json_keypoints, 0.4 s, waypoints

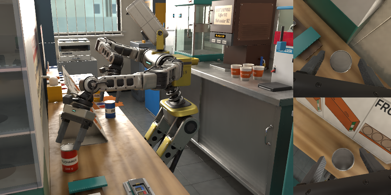R 370 147 98, 28 32 -91, 75 -66 0, 80. L 592 609 101, 43 31 -85, 58 -81 0, 80. Base. Camera 592 1490 505, -29 -92 -28, -95 30 -1
{"right": {"points": [337.3, 108.5, 206.8, 332.7, 179.8, 98.1, 408.2, 114.0, 97.9]}, "left": {"points": [540.4, 572.3, 202.9, 620.9, 568.4, 101.0, 562.9, 649.9, 101.1]}, "base": [0.0, 0.0, 0.000]}

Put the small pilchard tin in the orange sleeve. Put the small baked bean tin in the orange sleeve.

{"right": {"points": [336.6, 110.0, 169.0, 332.5, 180.5, 59.8, 407.1, 113.7, 59.8]}, "left": {"points": [540.5, 573.9, 167.4, 621.1, 569.9, 65.5, 563.1, 651.4, 65.5]}}
